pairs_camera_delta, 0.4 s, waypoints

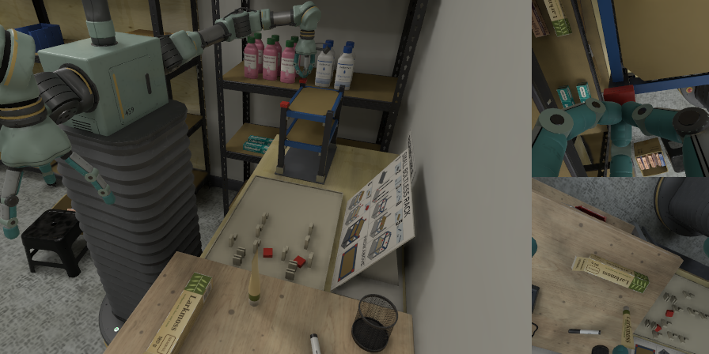R -353 39 568, -3 82 57, 39 -51 77, 142, tips 0 -82 147, 71 41 147, -71 41 147. L 164 -443 1444, -3 82 57, 4 57 -82, 0, tips 0 8 143, 6 -3 142, -6 -2 143. Base. Camera 781, 3 -82 -57

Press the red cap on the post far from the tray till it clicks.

R: position x=+0 y=+0 z=+0 thumb thumb_x=+0 thumb_y=+0 thumb_z=+0 middle middle_x=+0 middle_y=+0 middle_z=+0 | L: position x=+0 y=+7 z=+5 thumb thumb_x=+0 thumb_y=-6 thumb_z=-2 index index_x=-9 index_y=+4 index_z=-5 middle middle_x=+9 middle_y=+4 middle_z=-5 | base forward=+0 left=+0 turn_left=+0.0
